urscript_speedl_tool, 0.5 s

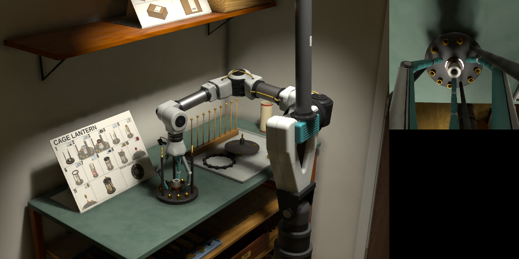R -76 1066 1972, 0 100 1, 93 0 36, 67, tips 0 -40 199, 35 20 200, -35 20 200. Base. Camera 1108, 0 38 92, 100 0 0

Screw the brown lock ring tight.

speedl(in_tool([0.000, 0.000, 0.000, 0.00, 0.00, 0.00]), a=5)
rq_move(173)
set_thumb([0.000, 0.009, 0.000])
set_index([-0.010, -0.006, 0.000])
set_middle([0.011, -0.005, 0.000])
set_base([0.000, 0.000, 0.000])
